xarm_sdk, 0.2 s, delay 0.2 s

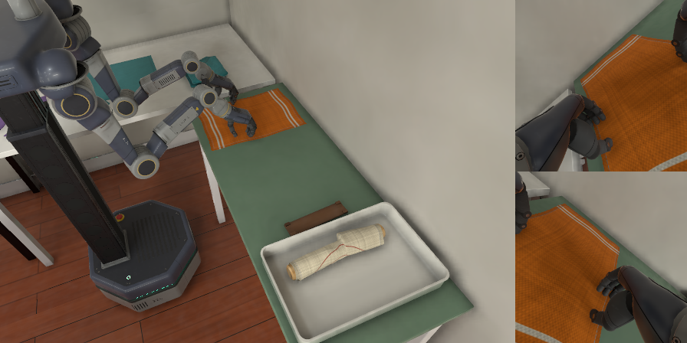R 550 -110 822, 0 0 -100, 100 -5 0, 34, tips 15 22 125, 21 71 125, 4 71 125, -13 72 122, -27 74 110. L 561 102 822, 0 0 -100, -100 4 0, 34, tips 15 -22 125, 21 -71 125, 4 -71 125, -13 -71 122, -27 -74 109. Base. Camera 269 -1109 1681, 22 66 -72, 93 -37 -6
right.set_servo_cartesian([550.5, -109.6, 822.2, -179.9, -0.1, 87.3])
right.set_gripper_position(301)
right.move_thumb(15.0, 22.2, 124.6)
right.move_index(20.9, 71.3, 125.4)
right.move_middle(3.9, 71.1, 125.5)
right.move_ring(-12.6, 72.0, 121.7)
right.move_little(-27.2, 73.9, 109.5)
left.set_servo_cartesian([561.2, 102.4, 822.2, -180.0, 0.2, -92.6])
left.set_gripper_position(301)
left.move_thumb(15.0, -21.9, 124.7)
left.move_index(20.9, -70.8, 125.5)
left.move_middle(4.1, -70.9, 125.2)
left.move_ring(-12.7, -71.4, 121.6)
left.move_little(-27.3, -74.3, 109.3)
base.move(0.0, 0.0, 0.0)

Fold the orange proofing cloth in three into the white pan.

right.set_servo_cartesian([550.0, -109.4, 813.4, -179.9, -0.1, 87.3])
right.move_thumb(14.6, 22.0, 124.9)
right.move_index(20.9, 71.5, 125.6)
right.move_little(-27.1, 73.8, 109.5)
left.set_servo_cartesian([561.0, 102.6, 813.7, -180.0, 0.2, -92.6])
left.set_gripper_position(302)
left.move_thumb(15.4, -21.6, 124.4)
left.move_index(20.9, -71.0, 125.5)
left.move_middle(4.0, -70.3, 124.8)
left.move_ring(-12.7, -72.1, 121.7)
left.move_little(-27.2, -74.1, 109.3)
base.move(0.1, 0.0, 0.0)
